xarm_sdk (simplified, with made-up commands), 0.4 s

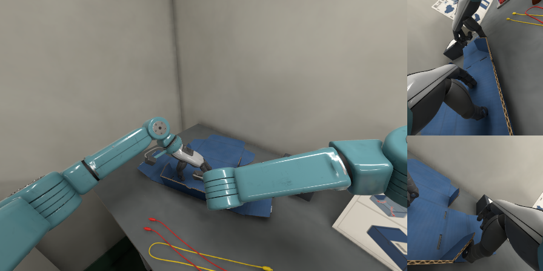R 561 -72 842, 25 -9 -96, 70 -67 25, 33, tips 15 14 108, 16 80 109, 6 44 75. L 620 103 817, 2 -1 -100, -12 99 -1, 61, tips 13 -10 123, 19 -86 125, 4 -85 125. Base. Head 8 31. Camera 217 11 1245, 85 12 -52, 13 -99 0
right.set_servo_cartesian([560.5, -72.0, 841.6, 165.6, -5.7, 48.1])
right.set_gripper_position(289)
right.move_thumb(15.4, 14.0, 108.3)
right.move_index(15.5, 79.5, 108.7)
right.move_middle(6.2, 43.7, 74.7)
left.set_servo_cartesian([619.7, 102.6, 816.7, -179.4, 1.3, -173.3])
left.set_gripper_position(536)
left.move_thumb(12.8, -10.3, 123.3)
left.move_index(18.8, -86.1, 125.3)
left.move_middle(4.0, -85.4, 124.9)
base.move(0.0, 0.0, 0.0)
head.move(7.7, 31.4)

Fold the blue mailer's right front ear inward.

right.set_servo_cartesian([594.6, -48.0, 843.6, 168.1, -6.0, 44.4])
right.set_gripper_position(284)
right.move_thumb(15.4, 15.0, 108.3)
right.move_index(15.3, 78.9, 108.4)
right.move_middle(6.2, 43.7, 74.8)
left.set_servo_cartesian([615.9, 106.2, 791.7, -180.0, 0.2, -173.8])
left.set_gripper_position(540)
left.move_thumb(15.4, -9.3, 124.8)
left.move_index(20.9, -84.3, 125.0)
left.move_middle(4.0, -85.4, 125.1)
base.move(0.3, 0.1, 0.0)
